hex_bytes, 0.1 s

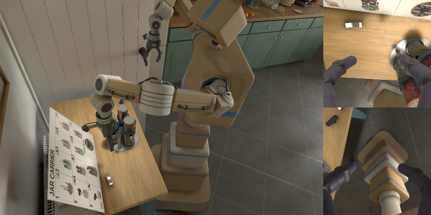R 12 669 1061, 0 100 0, 77 0 64, 64, tips 0 -41 146, 0 40 147. L -156 752 531, 1 100 0, -48 0 88, 63, tips 0 40 146, 0 -40 147. Base. Camera 955, 7 70 71, 99 -10 0

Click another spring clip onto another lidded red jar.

8008008008008008007DE80080080080080080085C72A8B380080080080E800800800800800800800800800
